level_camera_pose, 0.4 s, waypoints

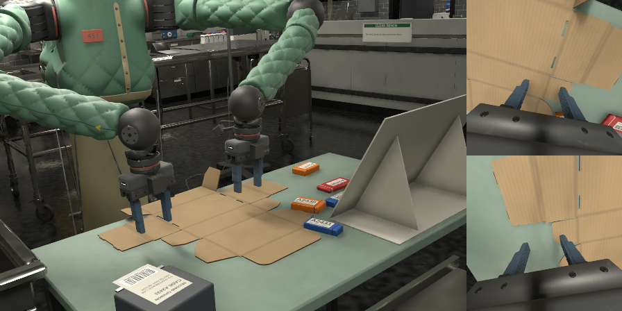R -202 443 1026, 3 100 3, 73 -4 69, 60. L 9 442 1223, -5 100 -3, 73 6 68, 60. Base. Camera 504, -2 28 96, 100 6 0
R450611507503600503573496569060 L502611556495600497573506568060 B500500500

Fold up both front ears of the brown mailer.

R444611514504600504574494567060 L490614569499600498575502566060
